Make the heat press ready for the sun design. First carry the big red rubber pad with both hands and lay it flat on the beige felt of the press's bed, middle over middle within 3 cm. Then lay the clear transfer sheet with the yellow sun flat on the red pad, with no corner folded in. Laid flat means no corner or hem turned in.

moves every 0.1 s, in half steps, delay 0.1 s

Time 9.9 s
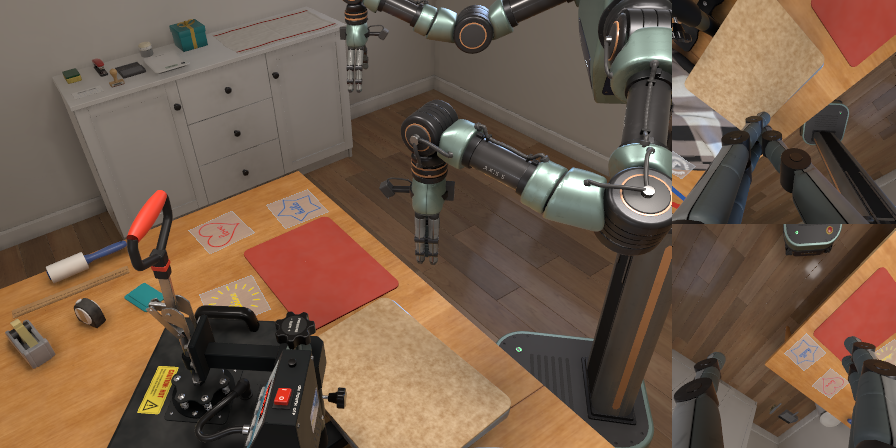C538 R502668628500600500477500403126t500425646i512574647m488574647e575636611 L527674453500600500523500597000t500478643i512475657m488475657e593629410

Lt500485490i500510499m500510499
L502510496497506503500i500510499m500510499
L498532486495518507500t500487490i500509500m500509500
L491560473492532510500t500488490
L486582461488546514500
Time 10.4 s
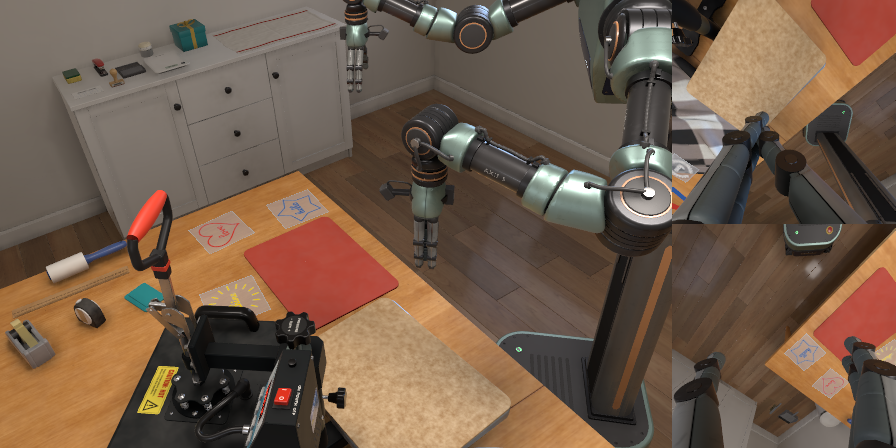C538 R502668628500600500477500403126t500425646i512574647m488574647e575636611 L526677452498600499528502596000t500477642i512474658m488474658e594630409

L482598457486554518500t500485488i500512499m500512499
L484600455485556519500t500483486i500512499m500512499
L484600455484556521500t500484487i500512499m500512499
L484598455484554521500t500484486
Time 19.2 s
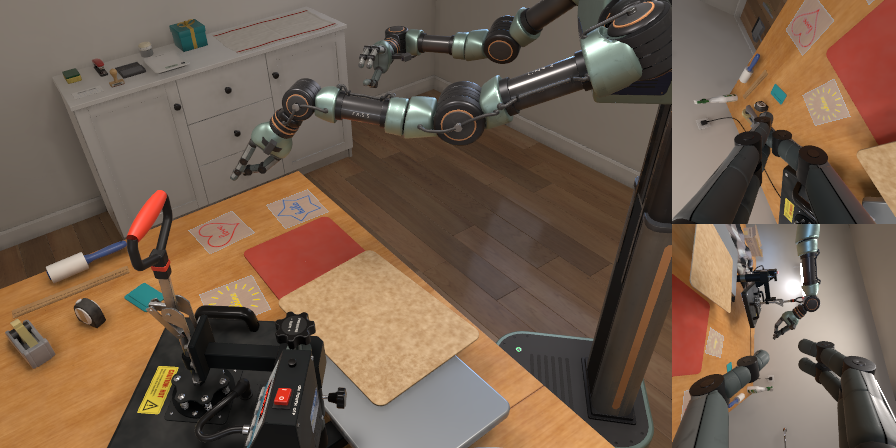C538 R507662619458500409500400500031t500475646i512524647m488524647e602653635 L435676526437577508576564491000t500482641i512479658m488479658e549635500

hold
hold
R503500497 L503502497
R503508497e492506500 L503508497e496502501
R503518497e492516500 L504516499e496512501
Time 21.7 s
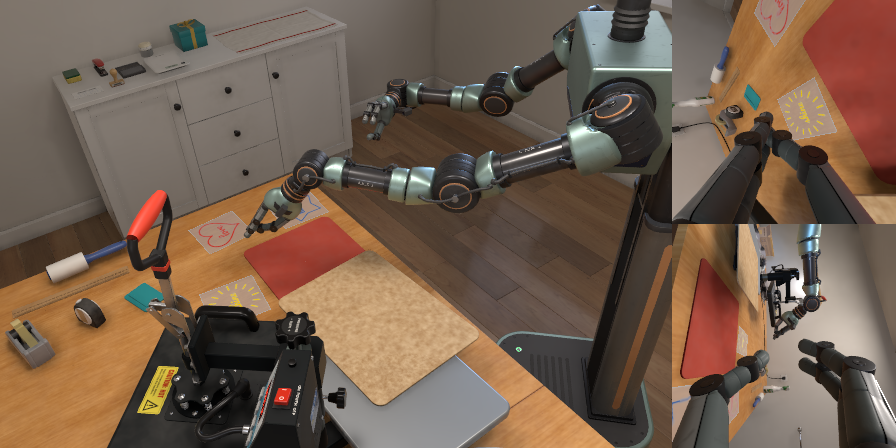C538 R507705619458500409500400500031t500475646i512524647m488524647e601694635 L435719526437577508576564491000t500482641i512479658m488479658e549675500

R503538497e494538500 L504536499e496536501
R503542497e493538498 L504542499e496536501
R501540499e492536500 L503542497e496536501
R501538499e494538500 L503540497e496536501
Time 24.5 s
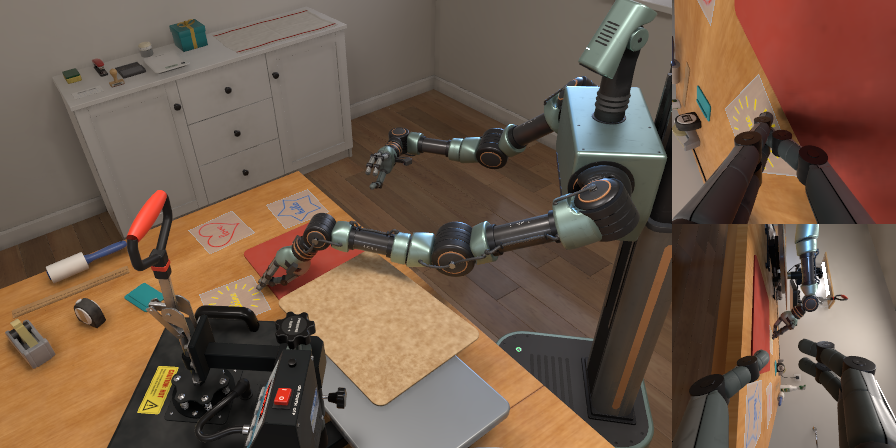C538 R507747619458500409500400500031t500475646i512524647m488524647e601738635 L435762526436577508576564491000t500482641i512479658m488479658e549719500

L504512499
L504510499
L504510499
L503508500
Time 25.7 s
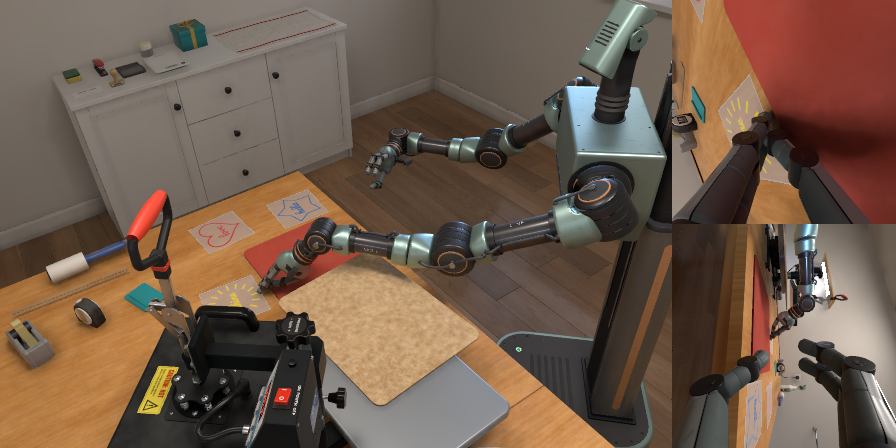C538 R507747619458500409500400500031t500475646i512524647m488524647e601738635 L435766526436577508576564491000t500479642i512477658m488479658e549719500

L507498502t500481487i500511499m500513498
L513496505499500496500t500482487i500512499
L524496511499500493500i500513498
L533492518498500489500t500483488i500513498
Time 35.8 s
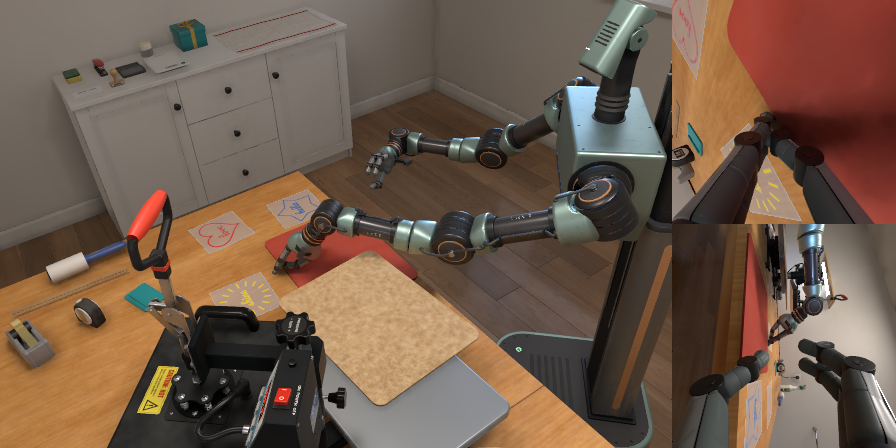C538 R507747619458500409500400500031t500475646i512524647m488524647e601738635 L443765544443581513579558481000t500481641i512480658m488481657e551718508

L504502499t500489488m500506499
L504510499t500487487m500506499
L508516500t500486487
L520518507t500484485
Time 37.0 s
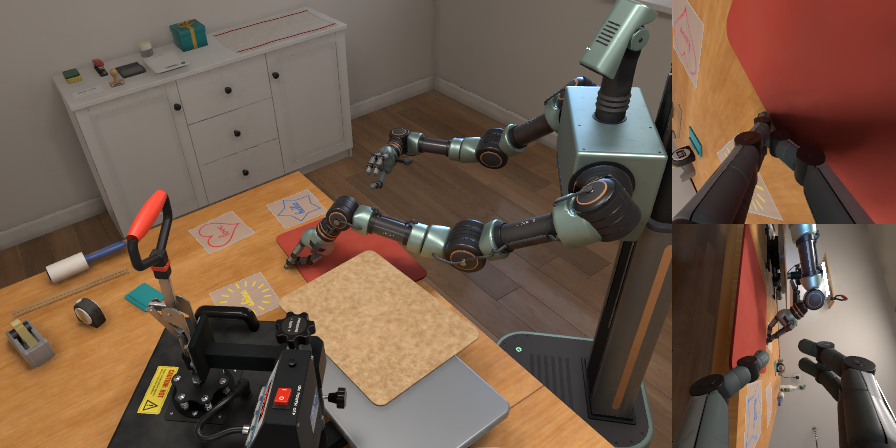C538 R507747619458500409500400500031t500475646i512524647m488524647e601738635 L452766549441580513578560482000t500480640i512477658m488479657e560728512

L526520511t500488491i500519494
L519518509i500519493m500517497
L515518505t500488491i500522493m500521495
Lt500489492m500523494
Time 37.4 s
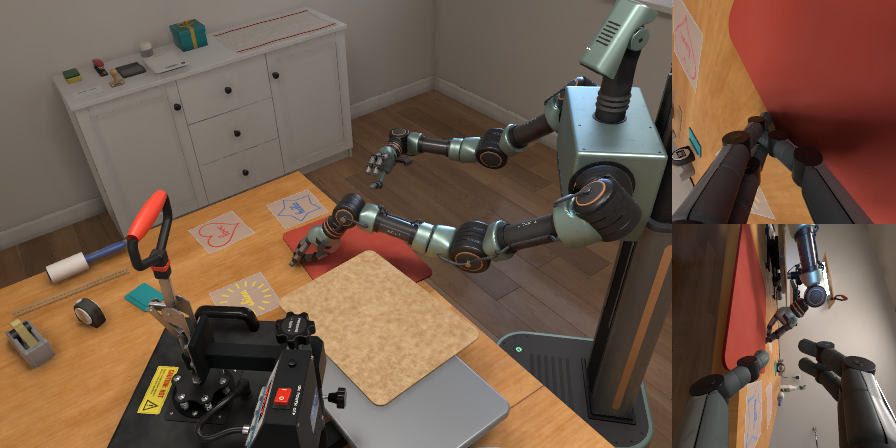C538 R507747619458500409500400500031t500475646i512524647m488524647e601738635 L455766551441580513578561483000t500479640i512480656m488478658e562730513

Lt500491493i500522495
Lt500490492i500511499m500528490
R501498499 Lt500489491i500506501m500529490
L501498499500500500500t500490491i500505501m500530490
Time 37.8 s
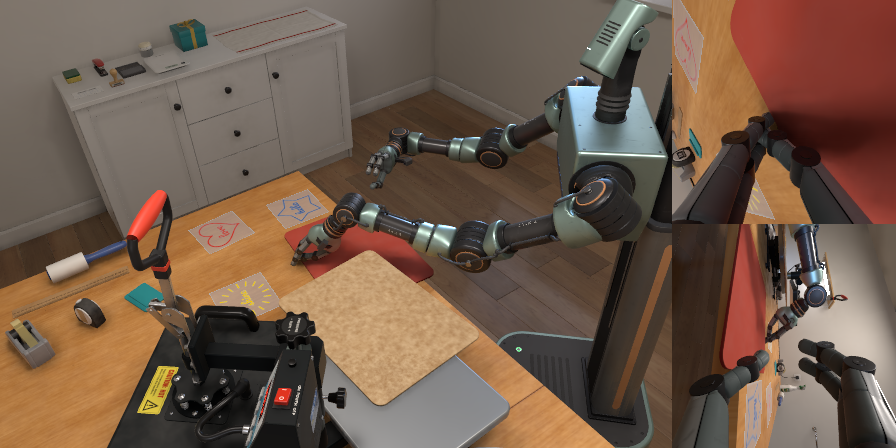C538 R507747619458500409500400500031t500475646i512524647m488524647e601738635 L455766552441580513578561483000t500478640i512481656m488481657e563730513

L501488499499502496500t500492492i500507500
L507476499500500492500t500491491i500507499m500516497
L523456493509496486500t500489490m500503501
L539438486521494484500t500487488m500499502
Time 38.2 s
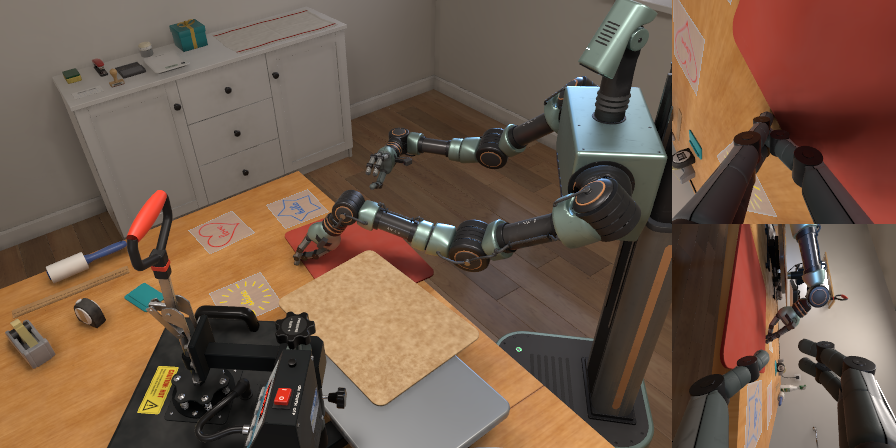C538 R507747619458500409500400500031t500475646i512524647m488524647e601738635 L456764552443581513579559482000t500481641i512480658m488488655e562729514

L556436484532494482500t500485487m500500501
L568444489538498482500t500487489m500501500
L563458494535502487500t500488490m500501500
L548470496527504494500t500488491
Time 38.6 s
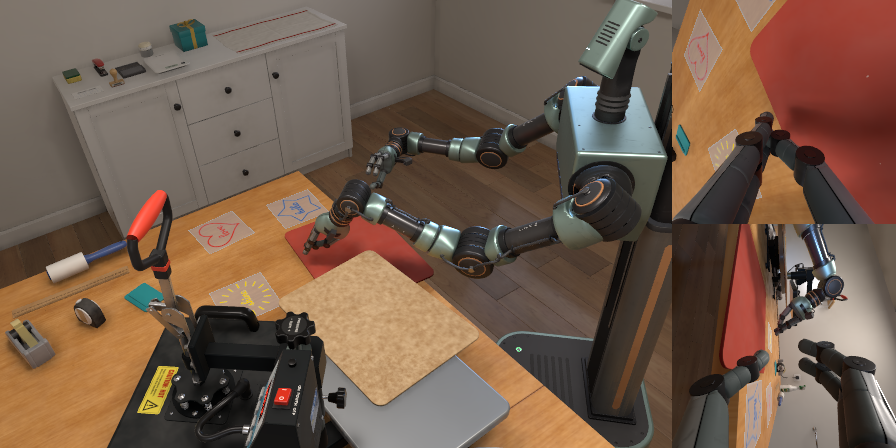C538 R507747619458500409500400500031t500475646i512524647m488524647e601738635 L466753550452583528586551496000t500481641i512480657m488481657e564734511

L527484500514502498500i500506498
Lt500485488i500506498
Lt500489492i500506497
hold
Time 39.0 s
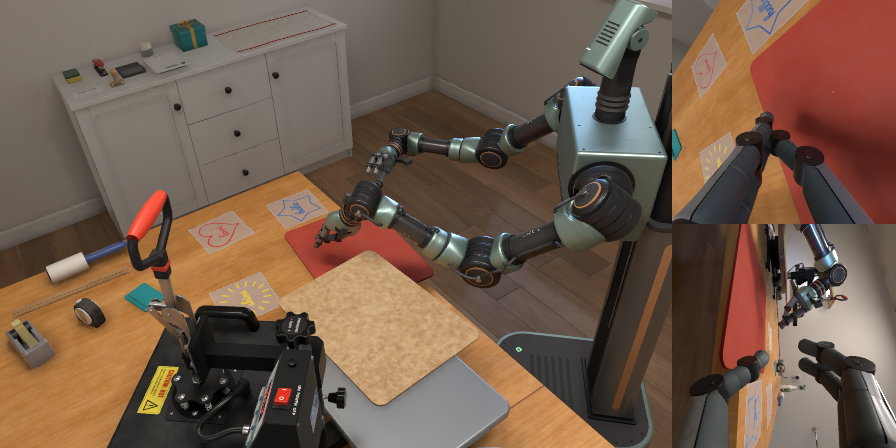C538 R507747619458500409500400500031t500475646i512524647m488524647e601738635 L473749550455580538587549500000t500480641i512480657m488481657e567738508

Lt500489493
Lt500488492i500500499
L500498497t500491494i500501500
L499500496t500489492
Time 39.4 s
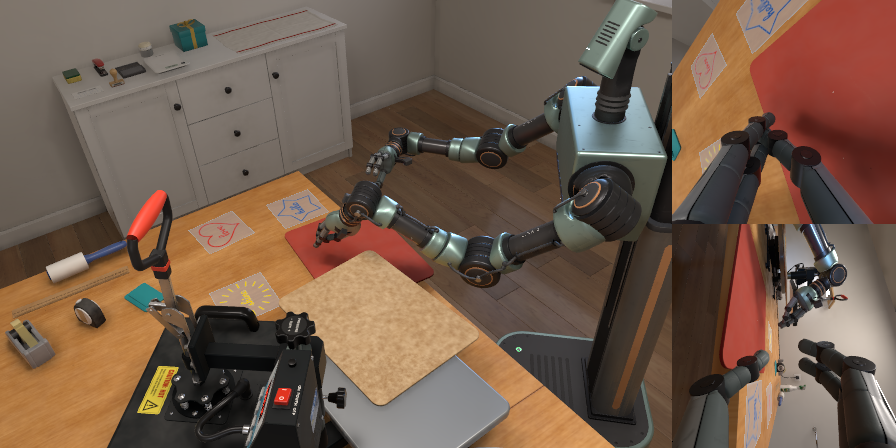C538 R507747619458500409500400500031t500475646i512524647m488524647e601738635 L473749550455581538587549500000t500478640i512481656m488478658e567738508

Lt500488491i500503500m500504499
Lt500490493i500503501m500504498
Lt500490494i500505500m500505498
Li500503501
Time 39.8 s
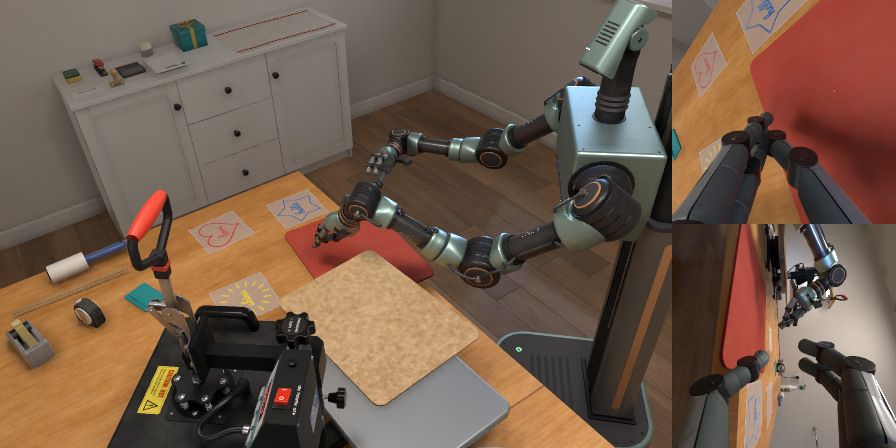C538 R507747619458500409500400500031t500475646i512524647m488524647e601738635 L472749550455581538587549500000t500477640i512479657m488477658e567738508

Lt500496497i500501500m500500499
Lt500522511i500486500m500484501
Lt500556516i500471497m500465498
Lt500587510i500449490m500453494
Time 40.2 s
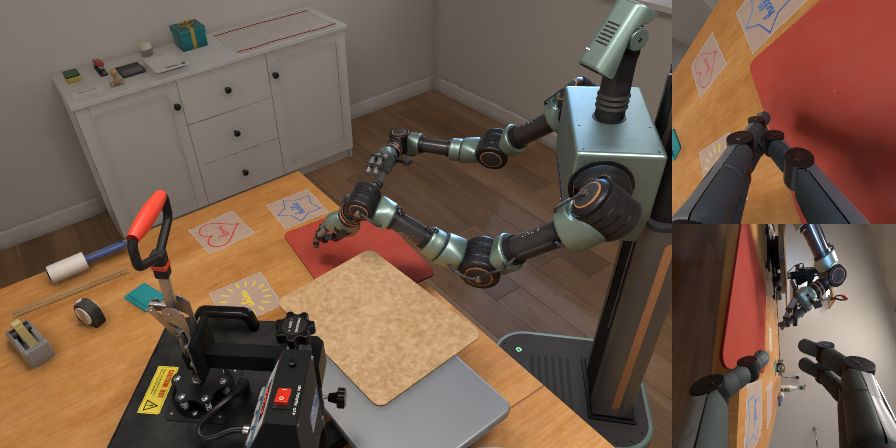C538 R507747619458500409500400500031t500475646i512524647m488524647e601738635 L472749550455581538587549500000t500477641i512476658m488479656e567738508

Lt500583497i500460491m500458491
Lt500552491m500475493
Li500487495m500485494
Lt500511495i500493498
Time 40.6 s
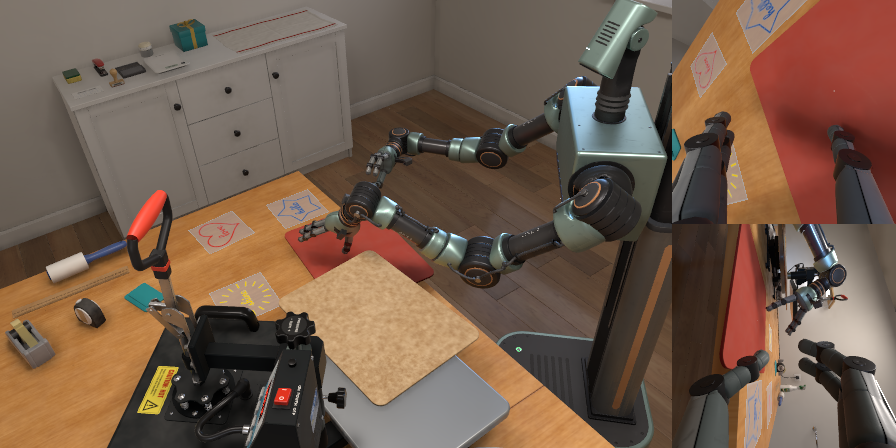C538 R507747619458500409500400500031t500475646i512524647m488524647e601738635 L472749550455581538587549500119t500566650i512431650m488431650e567738508

Li500496498
L511488498507500502500t500495499i500509500m500507499
L527470497517502506500t500489500i500514500m500512499
L550458492528506513500m500511499
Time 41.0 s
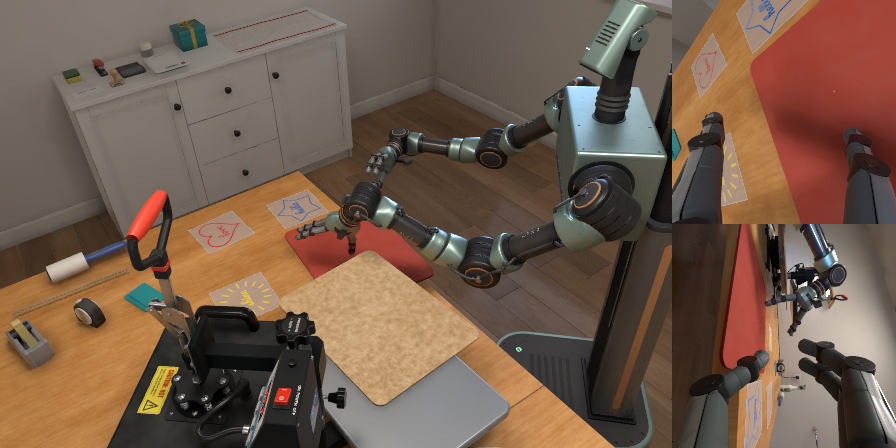C538 R507747619458500409500400500031t500475646i512524647m488524647e601738635 L473748550454580540587549501126t500575646i512427649m488426648e567739508

L577456484540510520500t500492499m500508499
L593460469546510526500t500494499i500506498m500510499
L603466452547506533500t500494500i500508499m500511500
L602472437539498537500t500493500i500510499m500511500
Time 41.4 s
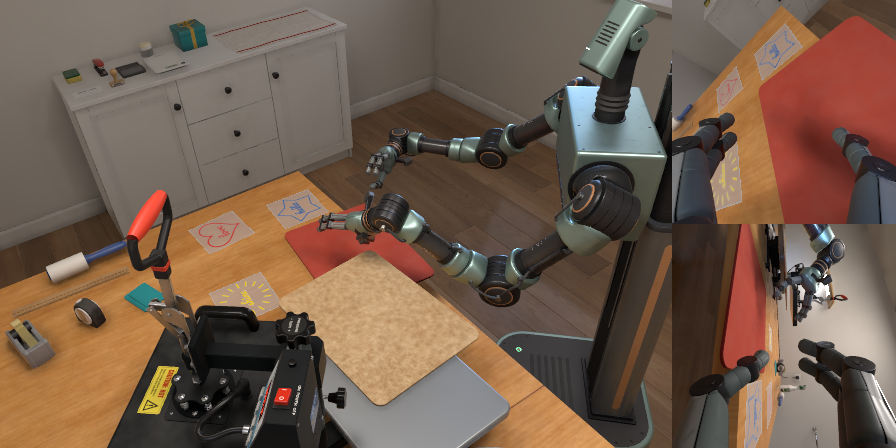C538 R507747619458500409500400500031t500475646i512524647m488524647e601738635 L486740548448561559580559510105t500562646i512439647m488441647e580751500

L597482422531492537500t500492500i500511500m500512500
L593492412522486536500t500492500i500512500m500512500
L585502406517482533500t500493500i500512500m500512500
L582512400508480533500t500493500i500512500m500512500
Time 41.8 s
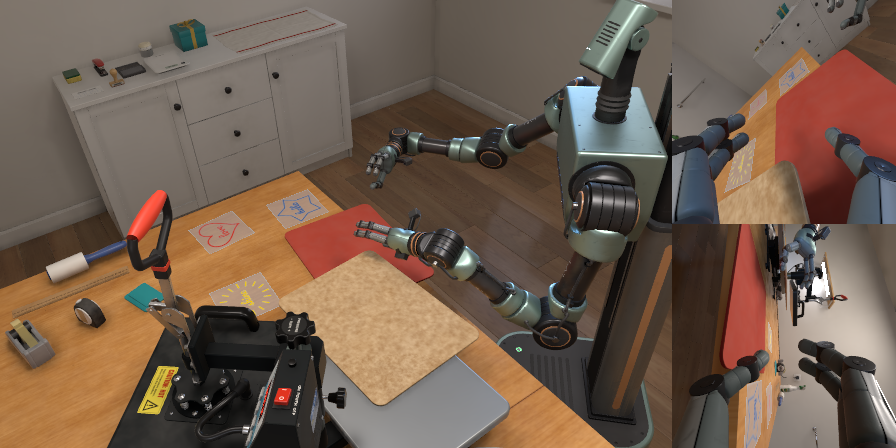C538 R507747619458500409500400500031t500475646i512524647m488524647e601737635 L505735533433531567562573528083t500554646i512452647m488455647e607762476

L578518402499480534500t500492500i500512500m500512500
L570518417493486534500t500491500i500512500m500512500
L556514443490494531500t500491500i500512500m500511500
L538508468492500524500t500491500i500510500m500505500
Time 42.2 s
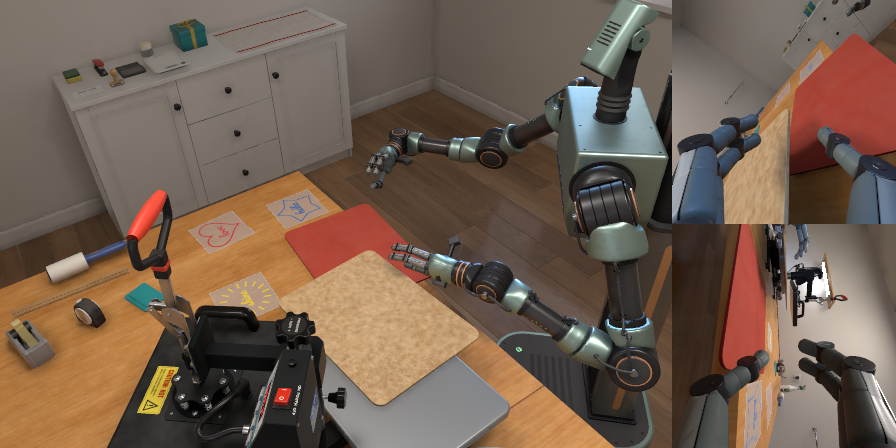C538 R507746619458500409500400500031t500475646i512524647m488524647e601737635 L521738514420513558540585536061t500545646i512466647m488468647e633750439

L519504488t500488500i500505500m500505500
Lt500488500i500504500m500502500
Lt500495500i500501500m500501500
L500498497t500493498i500508498m500507498
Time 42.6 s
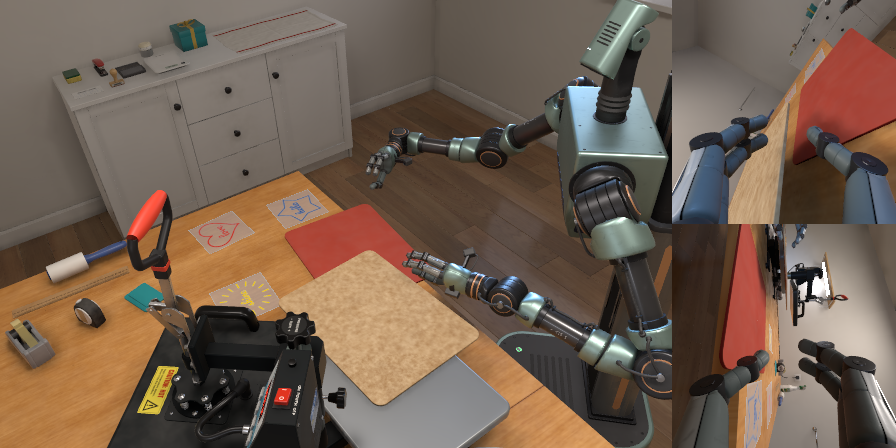C538 R507747619458500409500400500031t500475646i512524647m488524647e601737635 L526739510419507558531589533040t500532646i512474647m488475647e638743429

Lt500496500i500501500m500501500
Lt500492498i500505499m500505499
Lt500485496i500509498m500509498
Lt500499500i500498500m500498500
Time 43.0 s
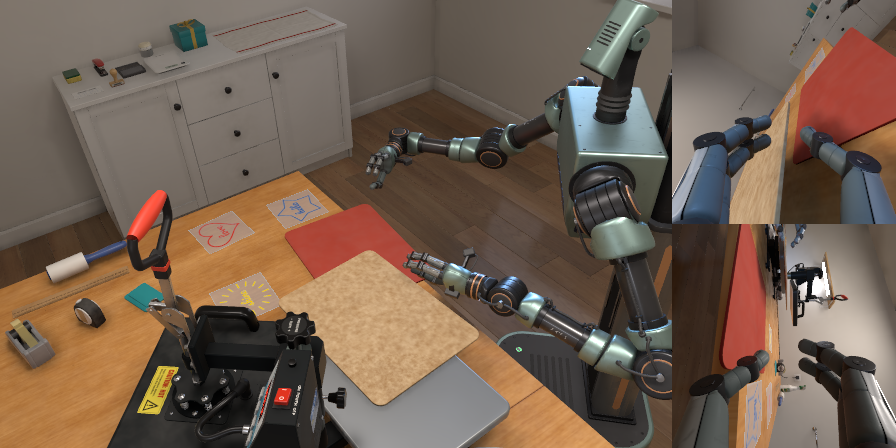C538 R507747619458500409500400500031t500475646i512524647m488524647e601737635 L526739510419507558531589532030t500526645i512478646m488478646e637742429

L503498497500500503500i500495501m500495501
L506498495498500507500
L509498492497500514500
L515498492495500518500
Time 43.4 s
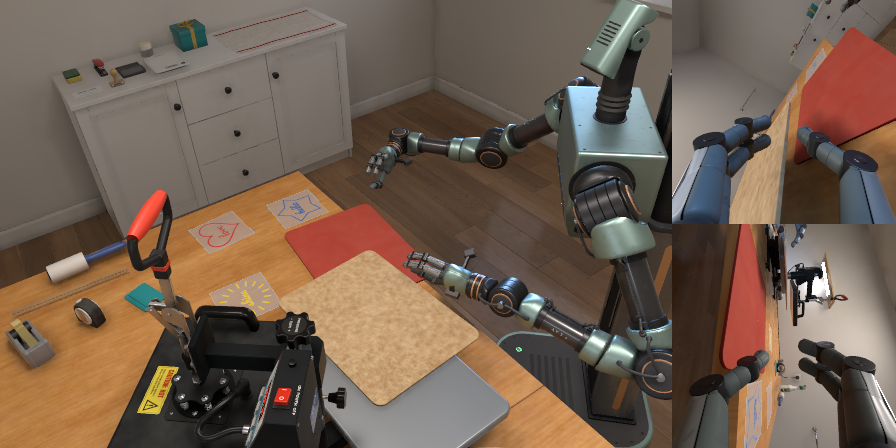C538 R507747619458500409500400500031t500475646i512524647m488524647e601737635 L526739509419506558529590532029t500523645i512477646m488477646e638742429

L522500494493502520500
L530502500492506521500
L538506506491512522500
L545510510489516521500e522482491
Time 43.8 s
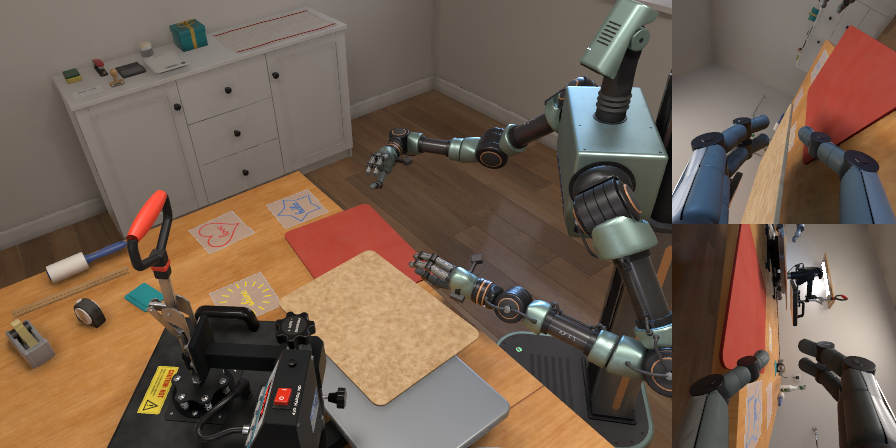C538 R507747619458500409500400500031t500475646i512524647m488524647e601737635 L530739509419497559517595527031t500524645i512476646m488476646e642740428

L549516515489520518500
L549518518490520512500
L542518516491516508500
L533514513493512507500
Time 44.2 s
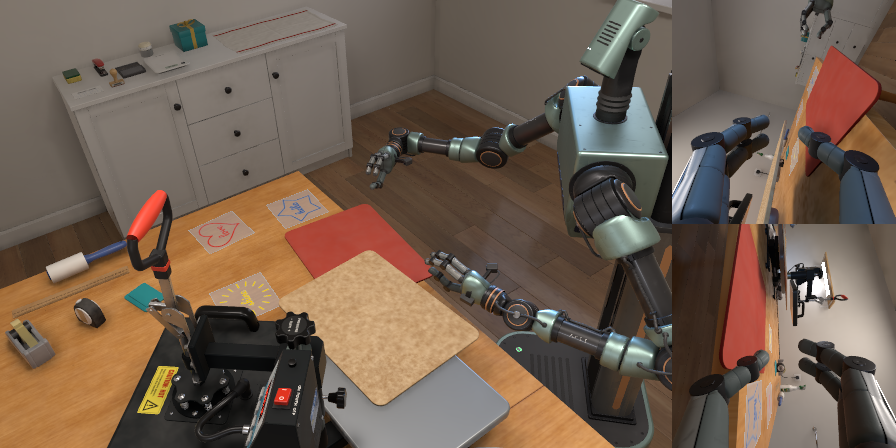C538 R507747619458500409500400500031t500475646i512524647m488524647e601737635 L540742512428493569508598519031t500524645i512476646m488476646e647736427

L520508507496508504500
hold
L503498500
hold
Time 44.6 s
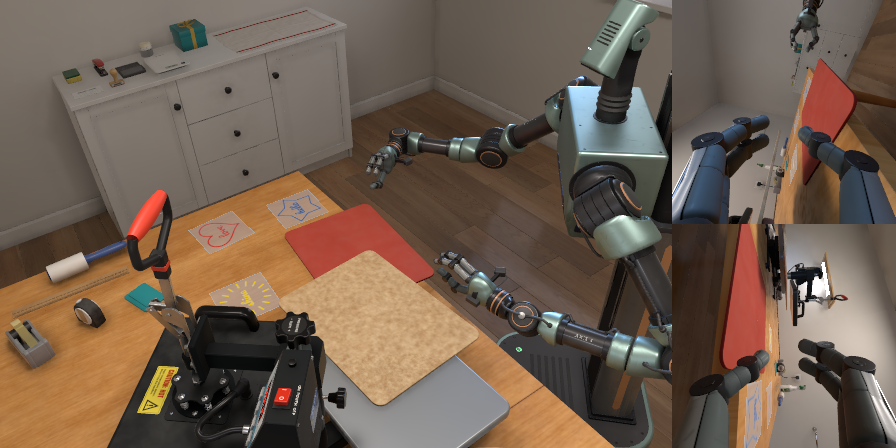C538 R507747619458500409500400500031t500475646i512524647m488524647e601737635 L544744514433493573506599515031t500524645i512476646m488476646e649735427

hold
hold
L503500500499502501500
R503504500 L514508512496504504500
R506512500 L526516522493506507500
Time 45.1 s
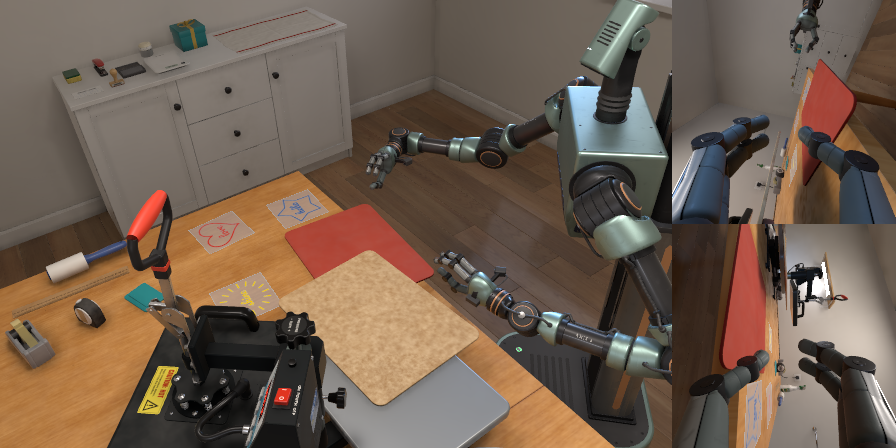C538 R507747619458500409500400500031t500475646i512524647m488524647e601737635 L544744514433493574506599514031t500524645i512476646m488476646e648735427

R507516502 L533522530491508508500
R507516502500502500500 L534524531490508509500
R506516500 L527524538490506507500
R507518502 L518524546489500502500
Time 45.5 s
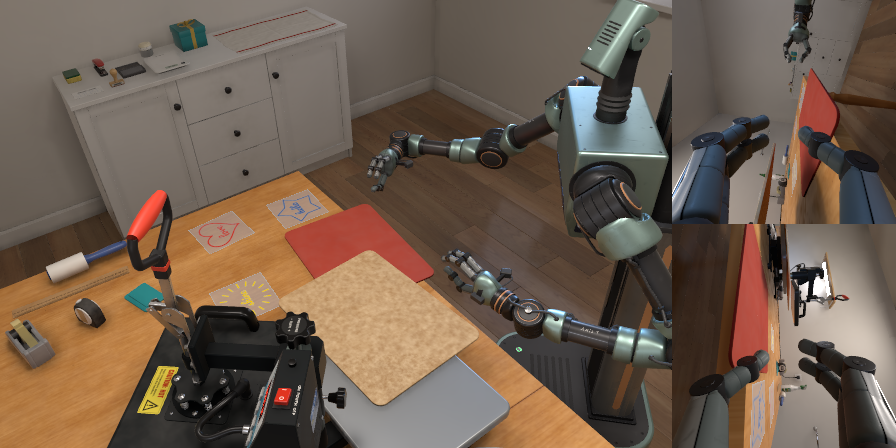C538 R508750619458500409500400500031t500475646i512524647m488524647e601738635 L550748520437494577501600509031t500524645i512476646m488476646e657740438

R507520502 L513524553489496500500
R507518502 L511524550489496500500
L507514531
R503502500
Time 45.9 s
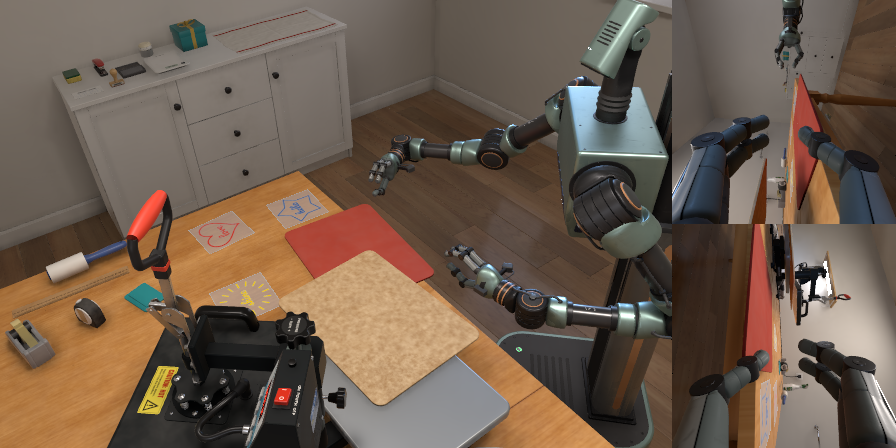C538 R509754620457500410500400500031t500475646i512524647m488524647e602738634 L553754530435499576500600502031t500524645i512476646m488476646e667745466

hold
hold
R501498499 L501500499
R501508499e503514500 L500510500e499512501
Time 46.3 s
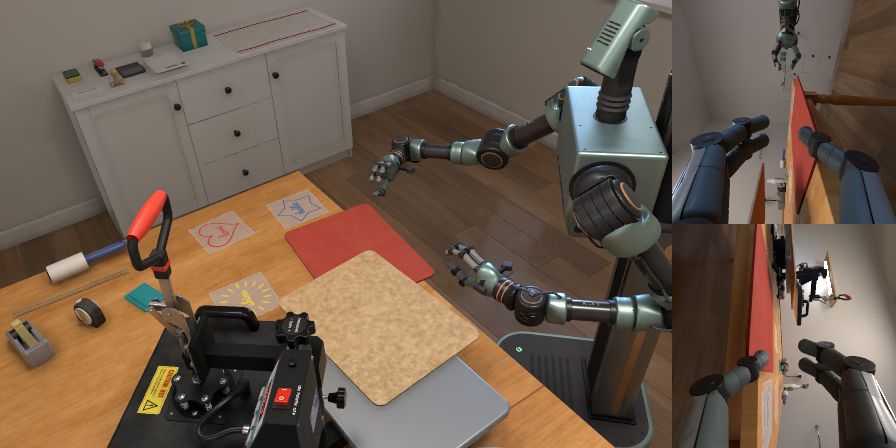C538 R509755620457500410500400500031t500475646i512524647m488524647e602738634 L553754531436500576500600500031t500524645i512476646m488476646e668745469

R501526499e503532500 L501528499e499530501
R501542499e501546499 L501542499e500544500
R501546499e500548500 L501548499e500548500
R501542499e500546500 L501544499e500546500
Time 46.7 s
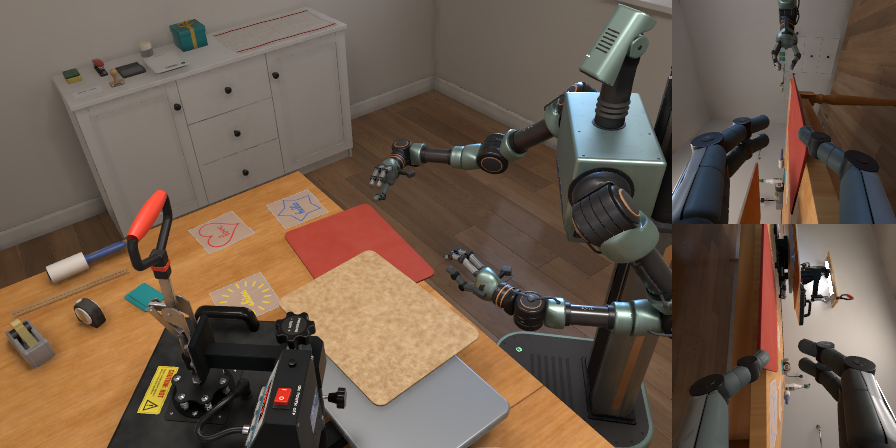C538 R509760620457500410500400500031t500475646i512524647m488524647e602743634 L553760531436500576500600500031t500524645i512476646m488476646e668750469

R501534499e503540500 L501534499e500540500
R501518499e503524500 L501518499e500522500
hold
hold
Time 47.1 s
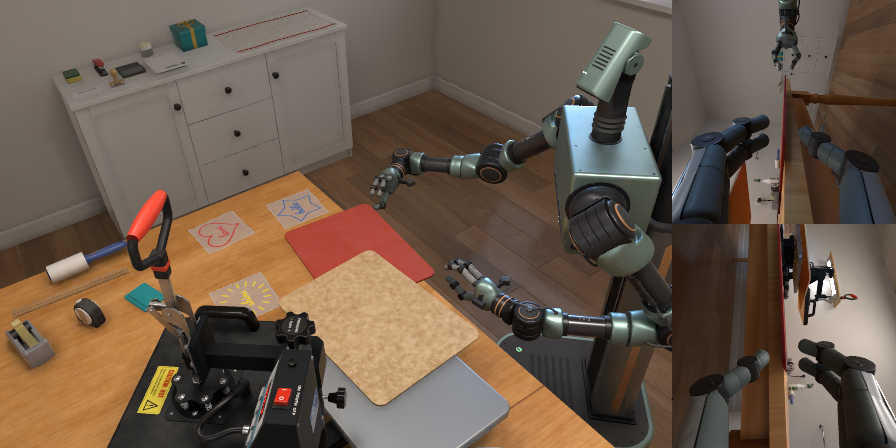C538 R509767620457500410500400500031t500475646i512524647m488524647e602751634 L553767531436500576500600500031t500524645i512476646m488476646e668758469

R501498499
hold
hold
R497498494 L494498500
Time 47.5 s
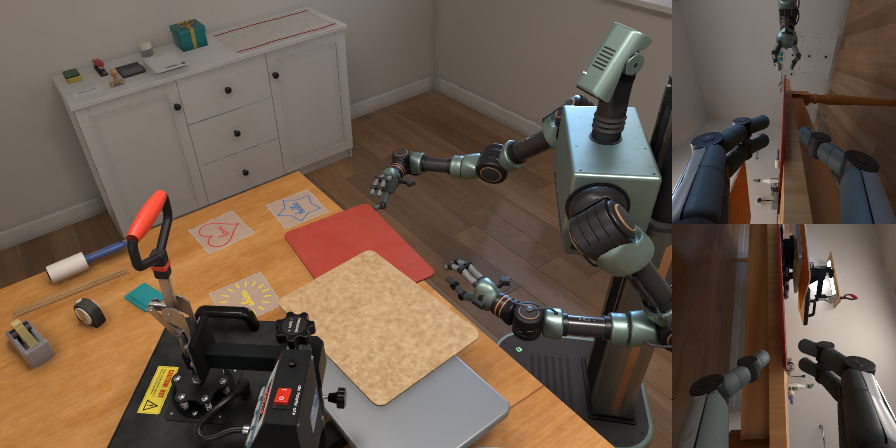C538 R509767620457500410500400500031t500475646i512524647m488524647e602751634 L553767531436500576500600500031t500524645i512476646m488476646e668758469

R492498491500502500500 L484498504
R486498485 L471500507499498499500
R481498479 L460500510
R476496473 L453498508
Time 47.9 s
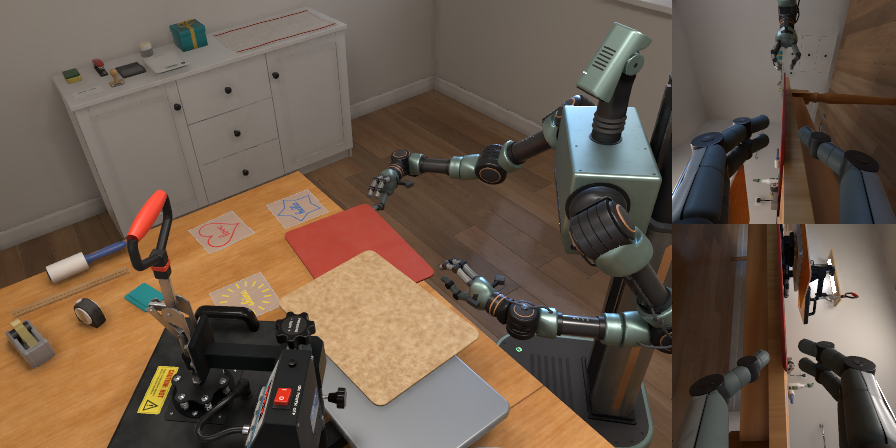C538 R507767618456500410500400500031t500475646i512524647m488524647e601751633 L549767532435500576500600500031t500524645i512476646m488476646e665760470

R473498470 L453498505
R476498473 L462498503
R481498477 L472498502
R491498487 L483498499
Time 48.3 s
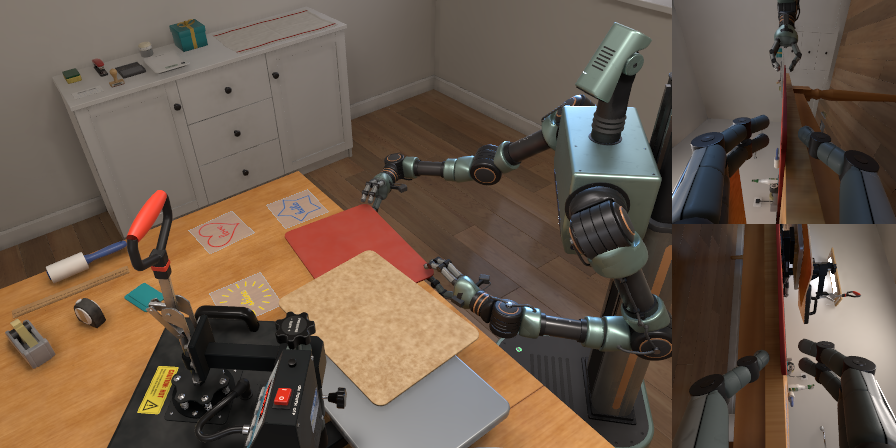C538 R501767612457500410500400500031t500475646i512524647m488524647e596749630 L540767534435500576500600500031t500524645i512476646m488476646e656766471

R497496494
hold
hold
R501498499
hold
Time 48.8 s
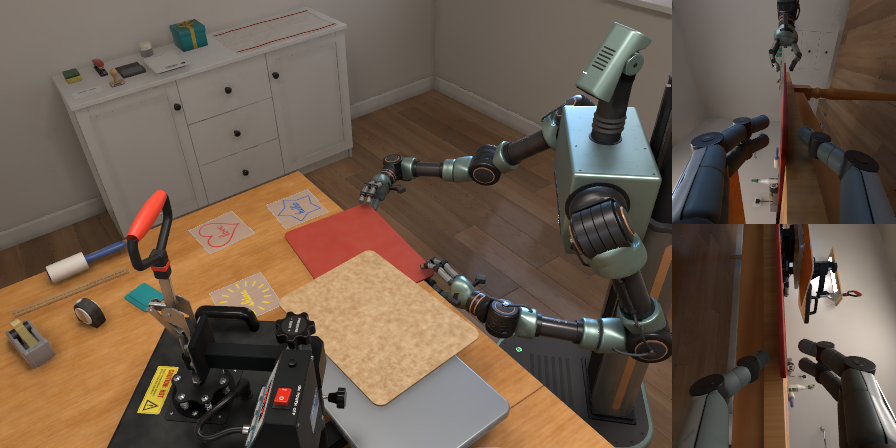C538 R500767611456500410500400500031t500475646i512524647m488524647e595749629 L538767534435501576500600500031t500524645i512476646m488476646e654767471

Rt500505500i500495500m500495500 Lt500496500i500505500m500505500
hold
Rt500506500i500495500m500495500 Lt500496500
Rt500506500i500494500m500494500 Lt500496500i500505500m500505500
Rt500505500i500495500m500495500 Lt500496500i500505500m500505500
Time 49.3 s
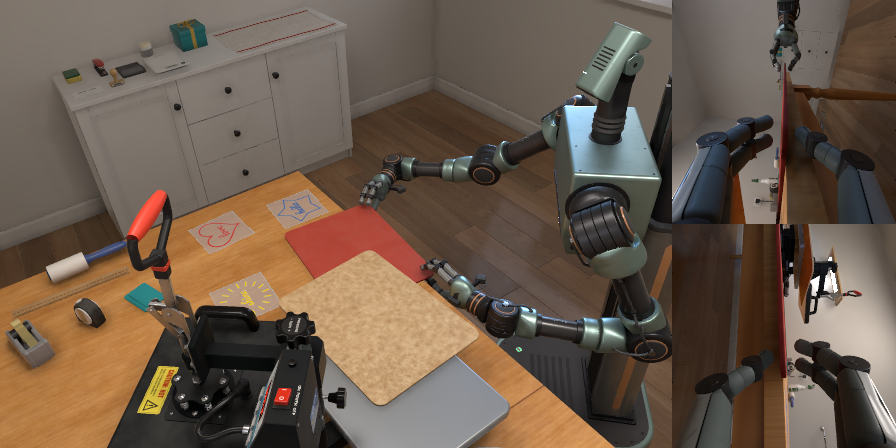C538 R500767611457500410500400500021t500480646i512519647m488519647e595749629 L538767534435501576500600500023t500520645i512481646m488481646e654767471

Rt500505500i500494500m500494500 Lt500496500i500505500m500505500
Rt500505500i500494500m500494500 Lt500496500i500505500m500505500
Rt500505500i500494500m500494500 Lt500496500i500505500m500505500
Rt500505500i500494500m500494500 Lt500496500i500505500m500505500
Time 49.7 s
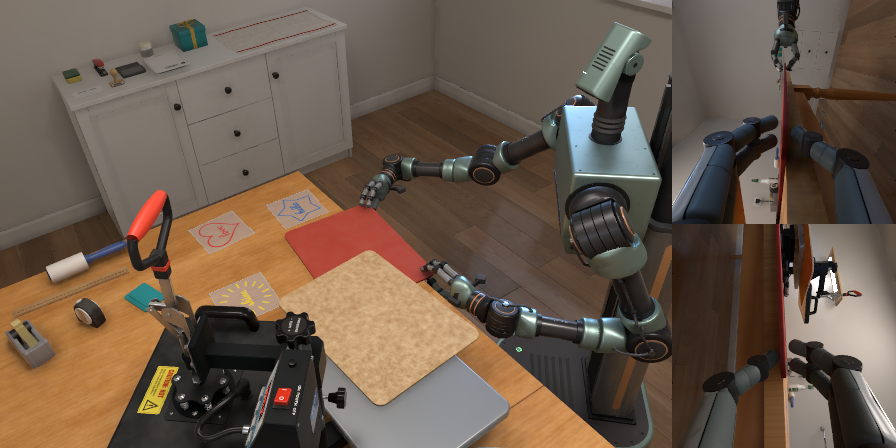C538 R500767611457500410500400500009t500487646i512512647m488512647e595749629 L538767534435501576501600500012t500516645i512486647m488486647e654767471

Rt500505500i500494500m500494500 Lt500496500i500505500m500505500
Rt500500499i500494500m500494500 Lt500496500i500505500m500505500
Rt500510495i500493496m500493496 Lt500496500i500505500m500505500
Rt500521488i500485491m500485491 Lt500498499i500502499m500502499
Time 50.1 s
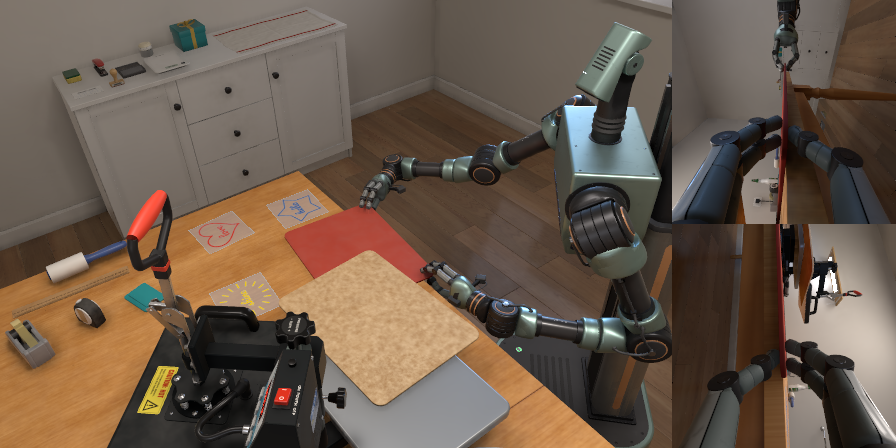C538 R500767611457500410500400500003t500488646i512508648m488508648e595749629 L538767534435501576500600500004t500512645i512491647m488491647e654767471

Rt500531481i500478487m500478487 Lt500487494i500511495m500511495
Lt500477487i500519490m500519490
Lt500472482i500523487m500523487
Lt500473483
Rm500478488 Lt500473483i500523488m500523488
hold
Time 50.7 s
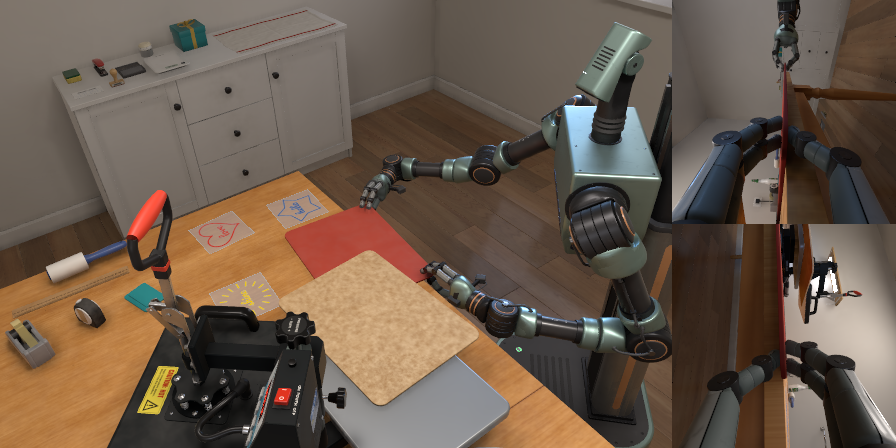C538 R500767611457500410500400500000t500491645i512507646m488507646e595749629 L538767534435500576500600500000t500509644i512493646m488493646e654767471

hold
R501480501498500507500 L504482499497500506500
R503462503494500514500 L506462500494500514500
R507438505491500522500 L504438502489502521500
R509422510489504526500 L501424504486504526500
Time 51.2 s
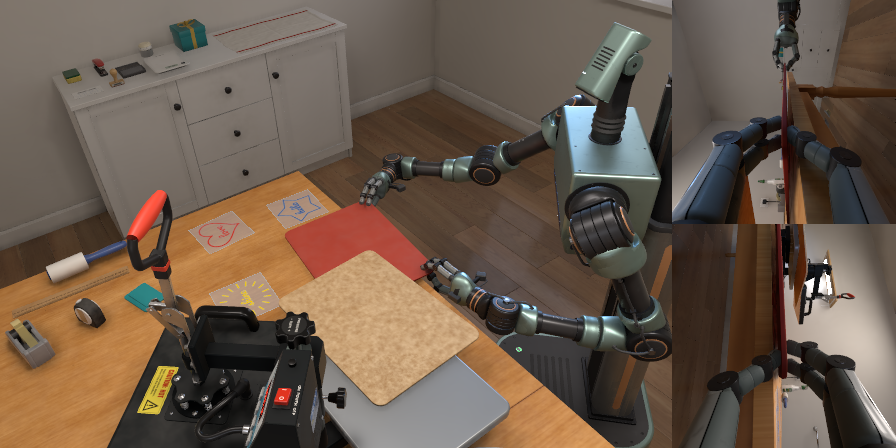C538 R501763611457495410505400503000t500491645i512508646m488506646e595749629 L538763534435499576495600497000t500509644i512492647m488494646e654767472

R516420526489510526500i500476487m500480489 L491422514489510526500i500526486m500520489
R523434546491518522500t500527484i500474485 L475432526491516522500i500528484m500518490
R530456565494524514500 L457452536494524514500
R532470574497528508500 L446470544497528508500
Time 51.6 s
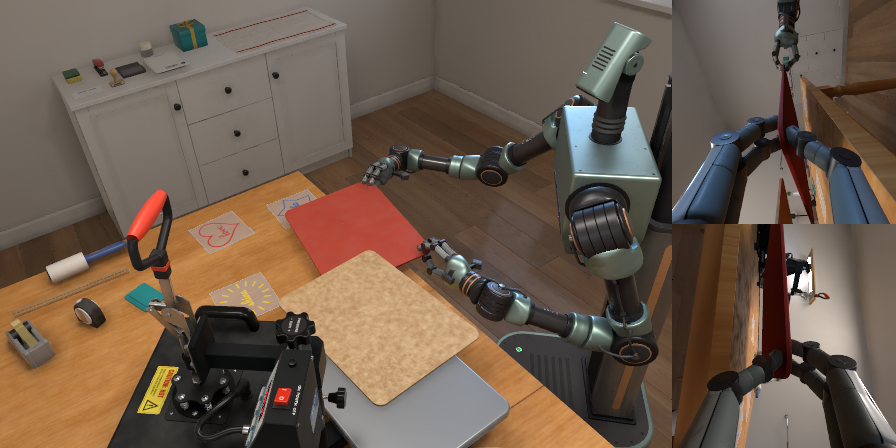C538 R504749618451482415522403508000t500492644i512510647m488506646e602752632 L535748538442495582479597492000t500509644i512490647m488496646e646770472

R527482559498526504500 L450484537498524504500
R519486542499520501500 L463488528499518501500
R513490520 L482492513499510501500
hold
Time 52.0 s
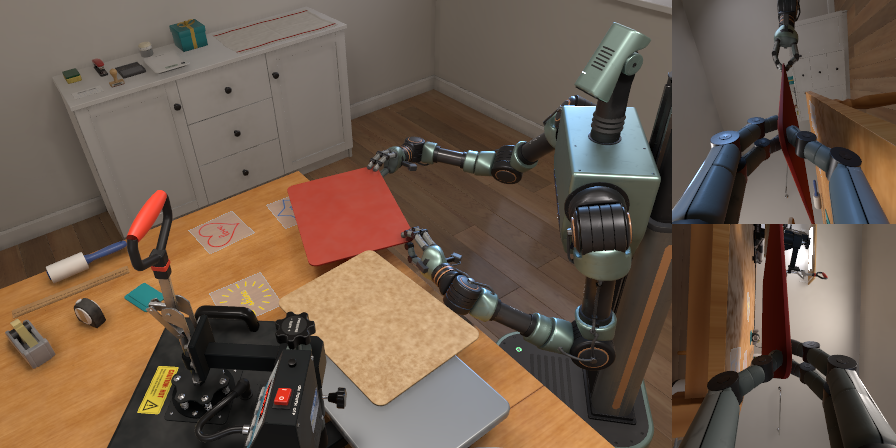C538 R508745630438481424524403505000t500492644i512510647m488506646e615756639 L526746546456495590477597495000t500509644i512490647m488496646e625775474

Rt500526484i500473484 L501498499
R501498499
L501496499498500504500
R501492499 L501494499
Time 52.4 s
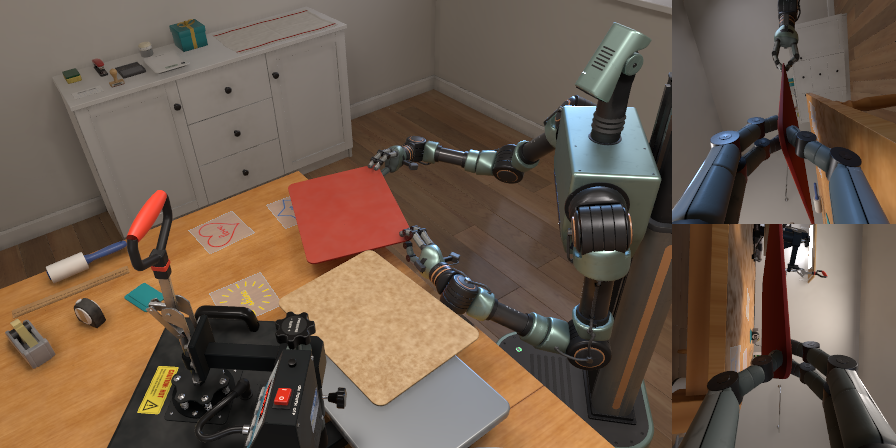C538 R508745631438480424524403506000t500492644i512510647m488506646e616756640 L525745546457494590477597495000t500509644i512490647m488496646e623776474

R501484499e499488499 L502486496e499488499
R501474499503502503500e499476499 L503476497e500476500
R501468499e497466497 L503468497e500466500
R503460497e496460498 L503462497e500462500
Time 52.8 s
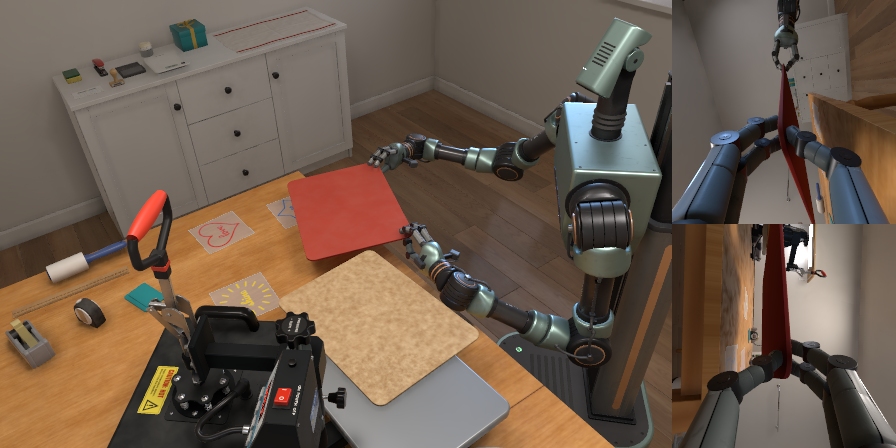C538 R508742631438480424524403505000t500492644i512510647m488506646e616754640 L525742546457494590476597495000t500509644i512490647m488496646e623773474

R503452497e497456500 L500452497i500529483m500517490e497458500
R501444499e497454500 L503444497e496456501
R503442500e497454503 L503442497e496456501
R503446500t500525485i500472484e496454501 L501448499e496456501
